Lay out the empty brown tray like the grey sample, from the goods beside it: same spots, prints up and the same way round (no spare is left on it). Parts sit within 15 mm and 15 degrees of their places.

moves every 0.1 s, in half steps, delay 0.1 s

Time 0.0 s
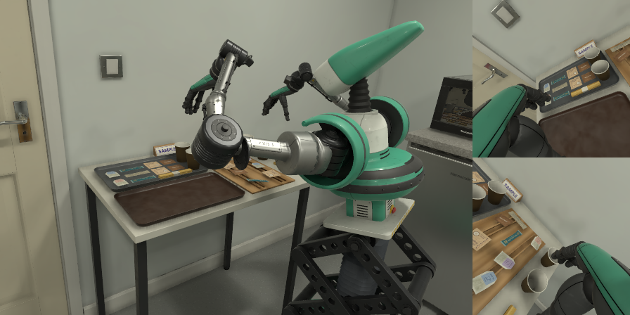C521 R550589618500600500423500563096t515488623i521606624m504606625r487607622l472604602e639585618 L482569525500600501578500437096t515512623i521394624m504394625r487393622l472396602e493562435

hold
L496502491500498500500
L488506475501496502500
L475512450501490502500
L462520423501486502500
L451526401498482501500
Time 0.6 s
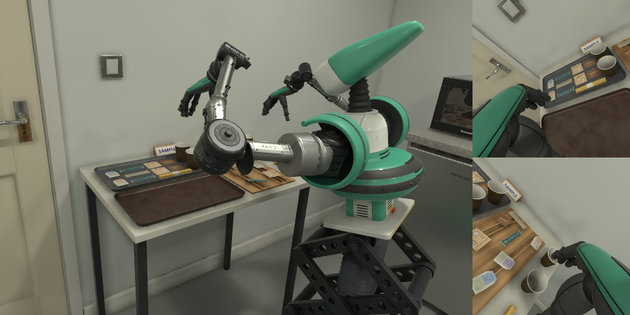C521 R549589618500600500423500563096t515488623i521606624m504606625r487607622l472604602e639585618 L479570520499600501580501439096t515512623i521394624m504394625r487393622l472396602e495563430

L443530387498478501500
L443530387500478500500
L446528393500480500500
L456522414500484500500
L469516439498488501500
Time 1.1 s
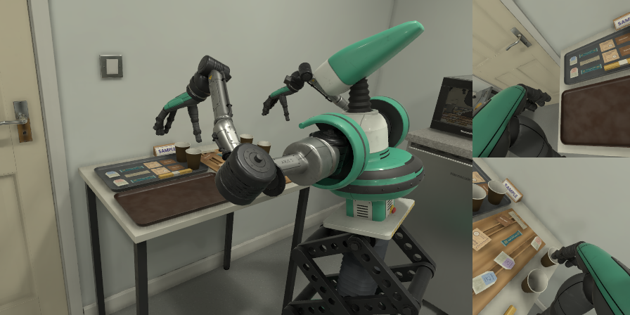C521 R549589618500600500423500563096t515488623i521606624m504606625r487607622l472604602e639585618 L465578491499600501589501455096t515512623i521394624m504394625r487393622l472396602e508569409

L483510468
L493504488
hold
hold
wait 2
R502494499 L502496499
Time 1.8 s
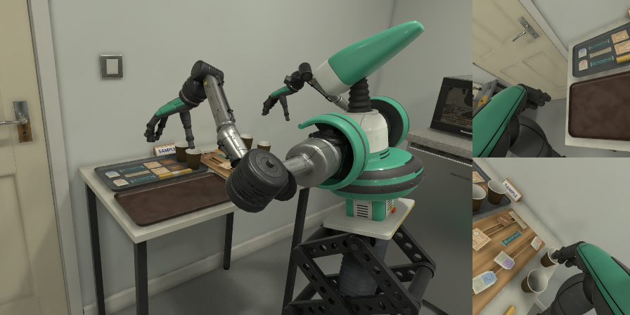C521 R549589618500600500423500563096t515488623i521606624m504606625r487607622l472604602e639585618 L462580485499600500591501459096t515512623i521394624m504394625r487393622l472396602e513570404

R502486499e504484498 L502486499e502488499
R502474499e509468494 L502474499e503474497
R502462499501500502500e512454493 L502464499e507460495
R503456497e511448491 L503456497503498501500e507452495
R501450497e508444493 L503452497e505450496
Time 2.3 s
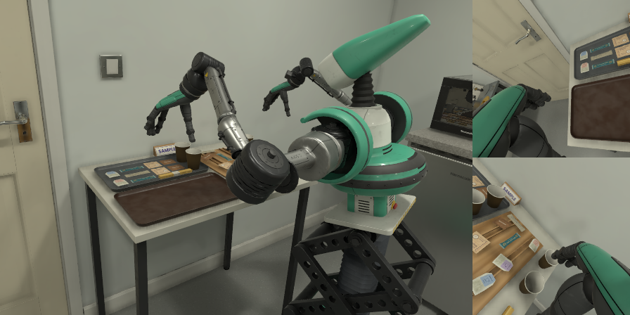C521 R550584618499600500423499563096t515488623i521606624m504606625r487607622l472604602e640580617 L462575485498600500591502459096t515512623i521394624m504394625r487393622l472396602e514565404

R499442498e503442492 L500442500e501448502
R500444500e503444492 L500446500e499450503
R500452500e505448491 L500452500e501452502
R500458500e505450491 L500458500e502456499
R500460500e506454493 L501458502e500458500
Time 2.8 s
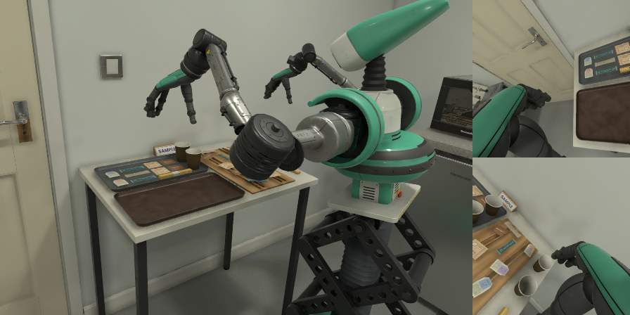C521 R550569617499600500422499563096t515488623i521606624m504606625r487607622l472604602e641566615 L462561485498600501591502459096t515512623i521394624m504394625r487393622l472396602e514553404

R500460500e506456493 L500460500e500460500
R500464500e506460493 L500466500e502462499
R500464500e506460493 L500464500e502462499
R500462500e504458494 L500462500e501462502
R500464500e504458494 L500464500e501464502
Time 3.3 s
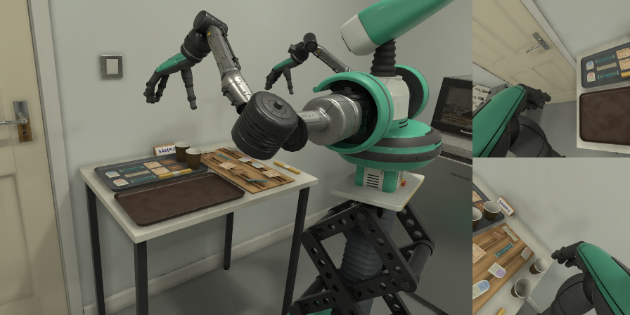C521 R550559617499600500423499563096t515488623i521606624m504606625r487607622l472604602e642555614 L462551485498600501591502459096t515512623i521394624m504394625r487393622l472396602e515543404

R500464500e504460494 L500464500e501464502
R500464500e504460494 L500462500e501462502
R500460500e504456494 L500460500e501460502
R500460500e502454495 L500458500e499460503
R500460500e502456495 L500460500e499460503
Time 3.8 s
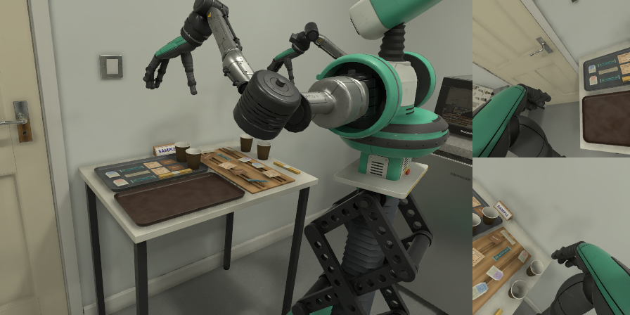C521 R550550618499600500422499563096t515488623i521606624m504606625r487607622l472604602e643544612 L462541485498600501591502459096t515512623i521394624m504394625r487393622l472396602e515533404

R500462500e502458495 L500462500e501462502
R501462502e502456495 L498464501e501460502
R499458503e503452497 L498460501e499458503
R500460500e500456496 L500460500e500460504
R500460500e501456497 L501458502499500498500e497462503
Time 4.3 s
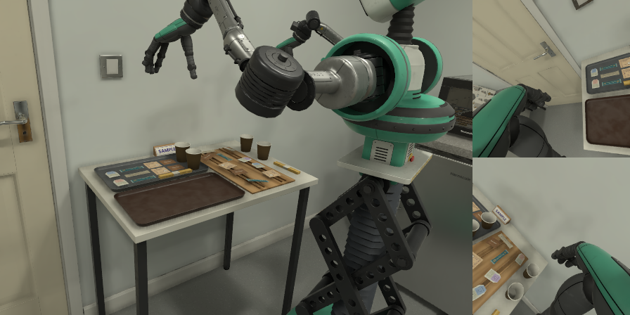C521 R550540618499600500422499563096t515488623i521606624m504606625r487607622l472604602e644533611 L462531485498600501591502459096t515512623i521394624m504394625r487393622l472396602e515524405

R500464500e503458497 L500464500e499464503
R498464501e501458497 L500464500e499466503
R500466500e501460497 L500468500e501468502
R500470500e503462497 L500470500e500468500
R500480500e506466498 L500480500e503470497
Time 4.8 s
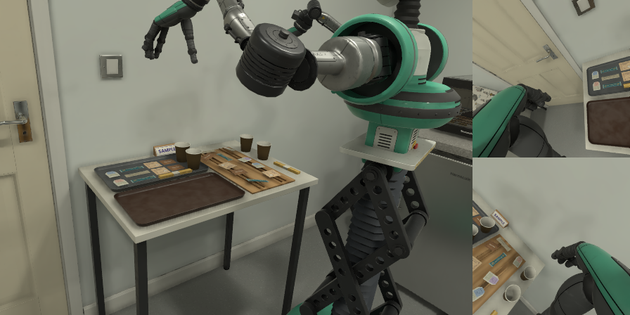C521 R550531618499600500422499563096t515488623i521606624m504606625r487607622l472604602e644522610 L462522485499600501591501459096t515512623i521394624m504394625r487393622l472396602e514515405

R500490500e506480498 L500490500
Re502492499 Le503496501
R500500500499500498500
hold
R500496500500500500500
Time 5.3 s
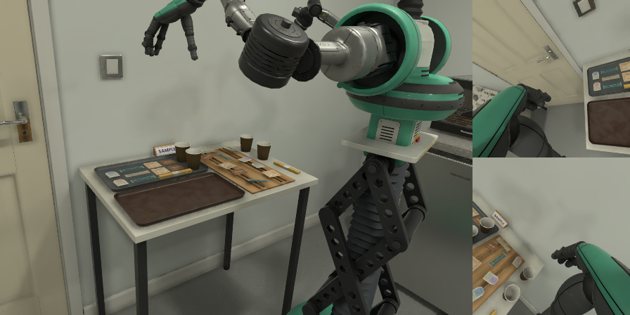C521 R550529618500600500423500563096t515488623i521606624m504606625r487607622l472604602e645518610 L462521485499600501591501459096t515512623i521394624m504394625r487393622l472396602e515511405

hold
B501501502
B504505511
B508513524
B513521540
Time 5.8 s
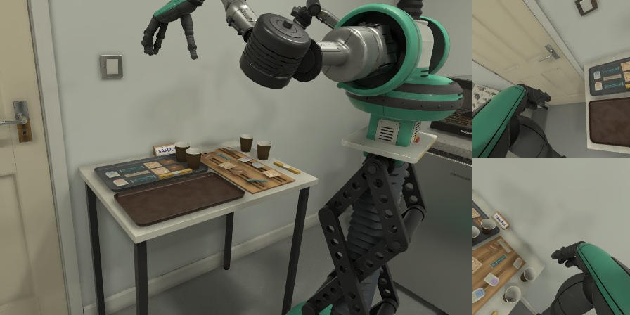C521 R547529617499600500421499562096t515488623i521606624m504606625r487607622l472604602e643518610 L462520482499600500592501461096t515512623i521394624m504394625r487393622l472396602e515511404

B518529553
B521535564
B523540572
B524542577
B525542579
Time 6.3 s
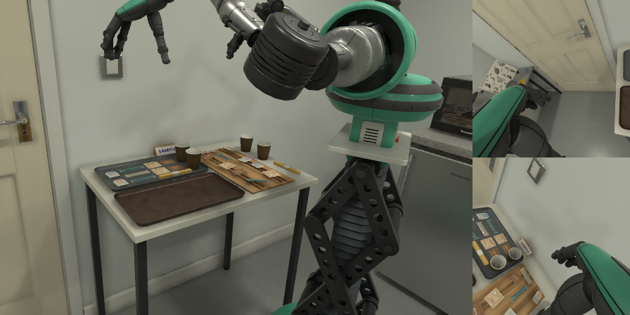C521 R504529593500600500410500544096t515488623i521606624m504606625r487607622l472604602e605518608 L448521444499600500598501481096t515512623i521394624m504394625r487393622l472396602e517511381

B525541578
B523539573
B521536566
B518530555
B515523543
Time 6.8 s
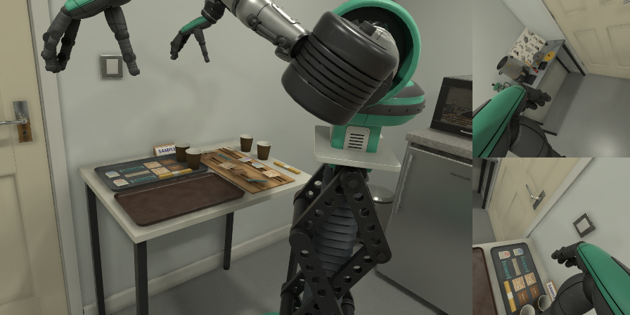C521 R463529557500600500402500522096t515488623i521606624m504606625r487607622l472604602e553518593 L444521400499600500600501504096t515512623i521394624m504394625r487393622l472396602e528511352

B510515528
B504507514
R506500510
hold
hold
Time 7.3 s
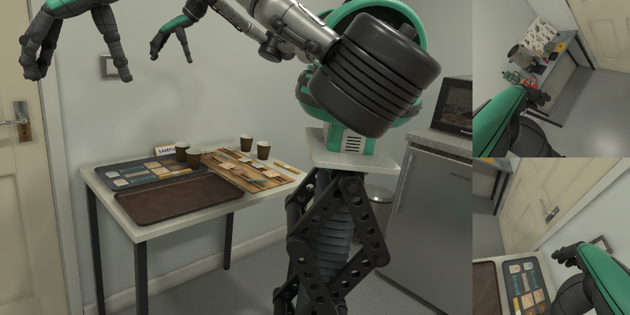C521 R451529541500600500401500513096t515488623i521606624m504606625r487607622l472604602e537518585 L446521382499600500599501513096t515512623i521394624m504394625r487393622l472396602e533511342

hold
hold
hold
hold
hold
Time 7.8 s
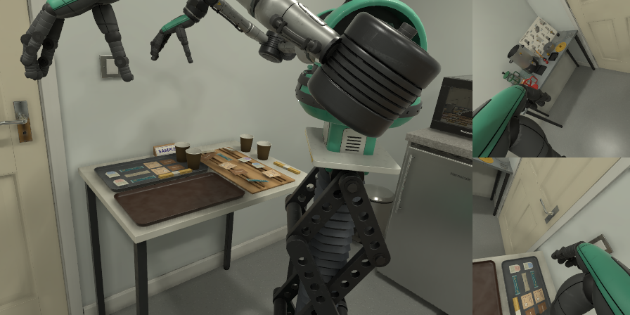C521 R451529541500600500401500513096t515488623i521606624m504606625r487607622l472604602e537518585 L446521382499600500599501513096t515512623i521394624m504394625r487393622l472396602e533511342

hold
hold
Rm500499500
Ri498500500m500488501r500494501l500499500
Ri496500500m500457488r500467498l502482507
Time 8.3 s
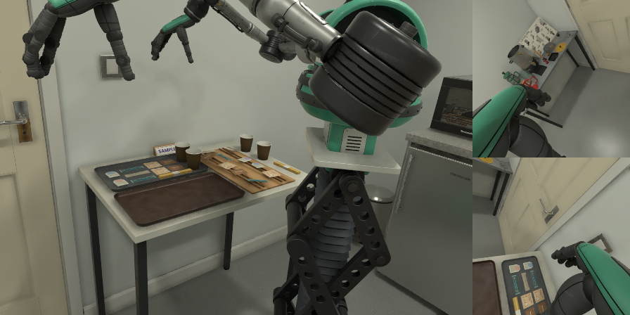C521 R451529542499600500401499513096t515488623i521606624m504606625r487607622l472604602e537518585 L446520383499600500599501513096t515512623i521394624m504394625r487393622l472396602e533511342

Ri495500500m501442464r502438474l505451500
Rm502456455r502445453l507438474
Ri498500500m502480466r503470452l505457455
Rm501496485r501493472l503484459
Rm501498493r500499491l500499480
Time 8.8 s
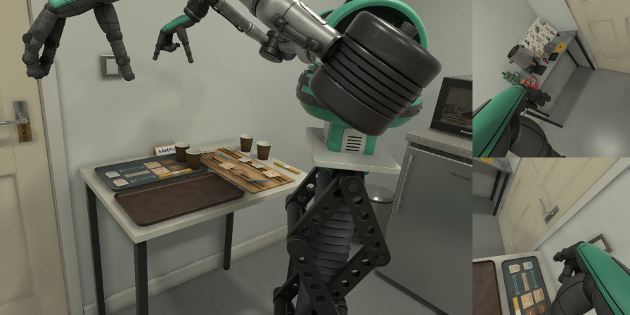C521 R451529542499600500401499513072t515488623i516605624m506544580r490540574l478538572e537518585 L446520383499600500599501513096t515512623i521394624m504394625r487393622l472396602e533511342

Rm500500495r500500498
R500500500r500500498l501500498
R501504497497502499500l501501499
R502512495490504497500r500500498
R501522491484506493500r500500498
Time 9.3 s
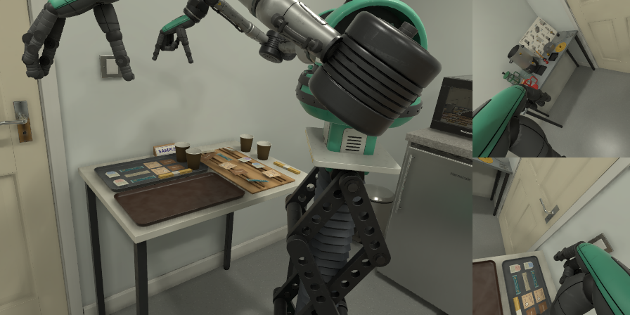C521 R451530541500600499401500514072t515488623i515606624m506544574r490540568l479539560e537518585 L446520383499600500599501513096t515512623i521394624m504394625r487393622l472396602e533511342

R502532488477510490500
R504538483469512487500
R505546481461518483500r500501499e516512507
R506550478454524478500
R509556475446530474500
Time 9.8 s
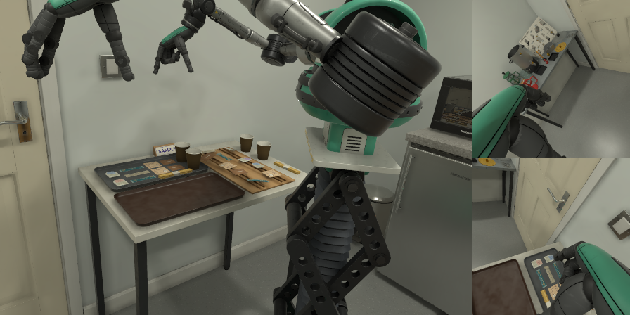C521 R452539536509596473404515523072t515488623i515606624m506544574r490540567l479539560e539521586 L446520383499600500599501513096t515512623i521394624m504394625r487393622l472396602e533511342

R511558474440534470500
R510558477436542465500e524524505
R509554479431550459500e526520507
R506554483427558454500e528520506
R501552491424564447500e533524506
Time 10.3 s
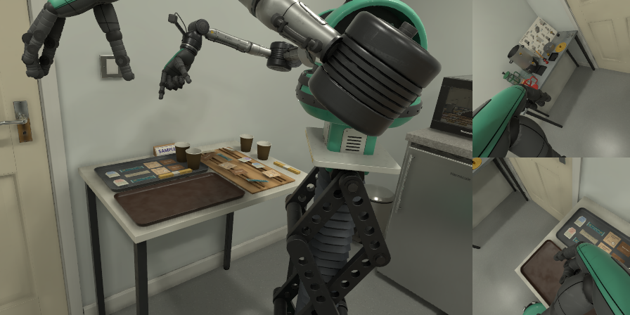C521 R455552528514562423426558534072t515488623i515606624m506544574r490540566l479539560e544526587 L446520383499600500599501513096t515512623i521394624m504394625r487393622l472396602e533511342

R495544498420570442500e532524504
R484524492417568445500
R466480475410562459500
R450432458403554474500
R442398463397552481500
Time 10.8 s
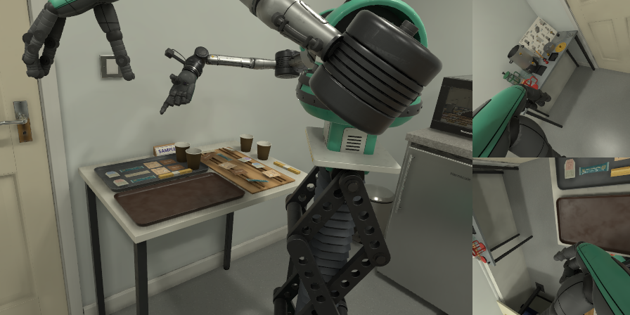C521 R449553524475494403474596501072t515488623i515606624m506544574r490540566l479539560e551533587 L446520383499600500599501513096t515512623i521394624m504394625r487393622l472396602e533511342

R438390486392552479500
R438402523388556470500
R439428557385556460500e515544483
R444460585382556453500e518544482
R452500606381554447500e523548478
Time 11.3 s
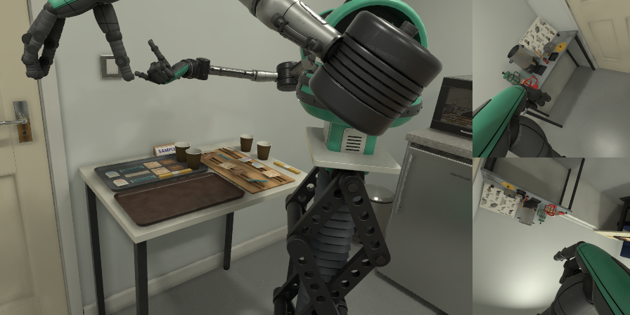C521 R431529530429439465478566428072t515488623i515606624m506544574r490540566l479539560e553544584 L446520382499600500599501513096t515512623i521394624m504394625r487393622l472396602e533511342

R467542615380552439500e529552475
R483582613380550432500
R502618601382546427500
R520634582389542429500e536544472
R535634566406534434500e534540471
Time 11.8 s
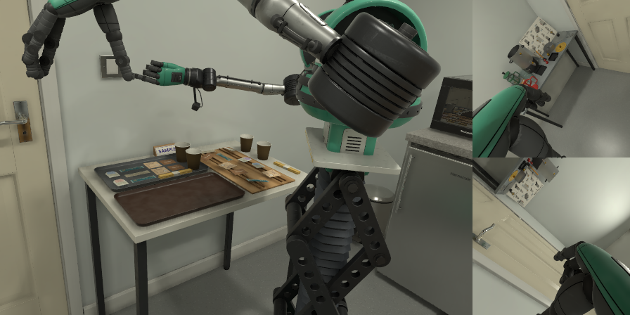C521 R425549560410498544457493410072t515488623i515606624m506544574r490540566l479539560e560554579 L446520382499600500599501513096t515512623i521394624m504394625r487393622l472396602e533511342

R542622550425526442500e530534473
R545604536436518448500e524526479
R551594518439510451500e522522480
R556584501439502456500e525522481
R561568486440496459500e525518481
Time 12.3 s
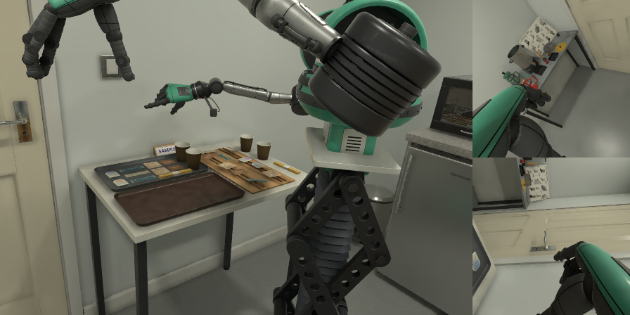C521 R438581570434565537432470433072t515488623i515606624m506544574r490540566l479539560e568562573 L446520383499600500599501513096t515512623i521394624m504394625r487393622l472396602e533511342

R570558482440494464500e527518482
R587550506449496465500e542516481
R606548548466502469500e554514480
R618542577484506470500e563508481
R624538588493508473500e566504482
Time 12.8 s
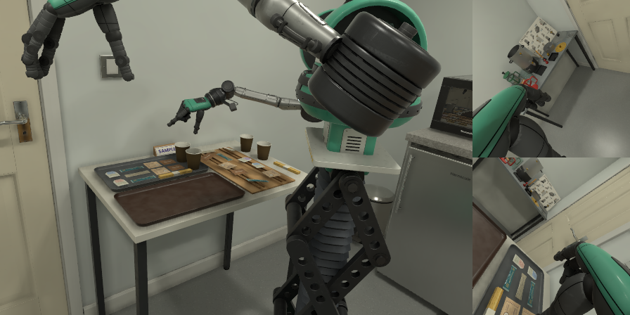C521 R461596572457590503423466446072t515488623i515606624m506544574r490540566l479539560e577566568 L446520382499600500599501513096t515512623i521394624m504394625r487393622l472396602e533511342

R625534585496508474500e562498483
R627528578497510476500e562494483
R626520572497510476500e559490485
R624514562497508477500e555490486
R619508555498506479500e551488488
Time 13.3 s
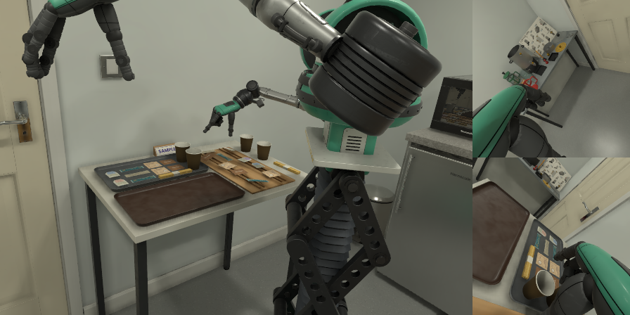C521 R490603590475597501414479453072t515488623i515606624m506544574r490540566l479539560e594566563 L446520383499600500599501513096t515512623i521394624m504394625r487393622l472396602e533511342

R613502549499506481500e547486488
R603498542499504481500e541484490
R594496535500504483500e536482492
R584494531500504485500e531484492
R573490525501504487500
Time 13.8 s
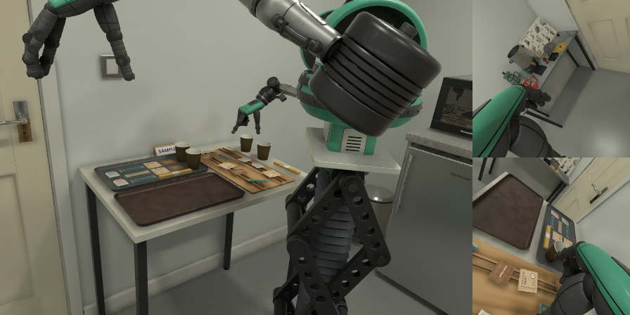C521 R521603602492600500410492458072t515488623i515606624m506544574r490540566l479539560e605563560 L446520383499600500599501513096t515512623i521394624m504394625r487393622l472396602e533511342

R560492519500502489500
R546492514499502492500
R534494510
R522496506500502496500
hold
